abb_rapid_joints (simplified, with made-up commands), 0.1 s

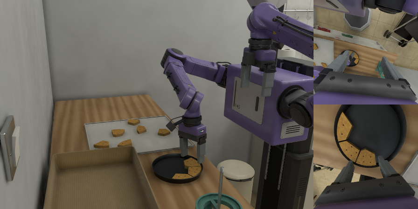R joints 110 8 73 97 87 83 39, 405 78 44, -3 8 -100, 34 -94 -8, 72. L joints 157 61 79 125 90 141 -164, 260 200 318, 0 0 -100, 0 100 0, 94. Torso joints 686. Base. Camera 866 954 566, -33 -89 -32, -94 34 1
T_ROB_R: MoveAbsJ [109.9,7.8,73.0,96.9,86.8,83.2,39.2], v10, fine, tool0;
T_ROB_R: g_MoveTo 72.1;
T_ROB_L: MoveAbsJ [156.5,60.6,79.1,124.5,90.5,140.6,-163.7], v10, fine, tool0;
T_ROB_L: g_MoveTo 94.0;
Set_torso [686.4];
Set_base [0.0,0.0,0.0];

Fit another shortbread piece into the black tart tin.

T_ROB_R: MoveAbsJ [112.4,13.3,72.9,100.7,87.3,84.6,35.7], v300, fine, tool0;
T_ROB_L: MoveAbsJ [156.5,60.5,79.1,124.5,90.6,140.6,-163.6], v10, fine, tool0;
